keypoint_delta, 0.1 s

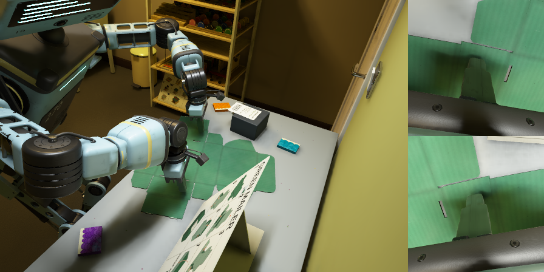R -18 680 611, 18 98 -3, -17 0 -98, 0. L 37 679 913, 17 99 -3, -18 0 -98, 0. Base. Camera 705, 4 62 79, 100 -7 0

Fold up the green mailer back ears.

R513495483500501499500501499 L519496511499499501499499501 B500500500
